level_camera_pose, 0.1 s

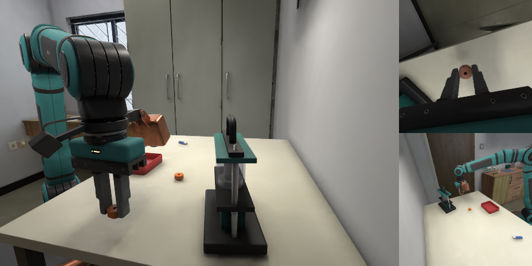R -149 196 316, 0 100 0, -95 0 32, 25. Camera 1090, 0 22 98, 100 2 0
R463549329500600500405500532025

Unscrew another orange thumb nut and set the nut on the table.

R461557331500600500408500540016
